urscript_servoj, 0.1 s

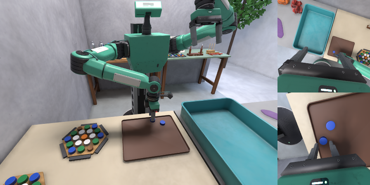R joints 94 36 -108 106 -91 74 -11, 551 -146 821, -1 0 -100, 99 -16 -1, 38. L joints 117 21 -80 86 93 -102 63, 620 59 1230, 39 1 -92, -4 -100 -3, 110. Torso joints 554. Base. Camera 1081 -391 1313, -83 26 -50, 30 95 -1
servoj([1.6492, 0.6320, -1.8893, 1.8478, -1.5801, 1.2939, -0.2006]) # right
rq_move(166) # right
servoj([2.0455, 0.3746, -1.4036, 1.5006, 1.6230, -1.7784, 1.0929]) # left
rq_move(0) # left
set_torso([0.554])
set_base([0.000, 0.000, 0.0000])

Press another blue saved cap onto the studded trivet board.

servoj([1.6430, 0.6306, -1.8919, 1.8452, -1.5860, 1.2891, -0.2002]) # right
set_base([0.000, 0.000, 0.0002])
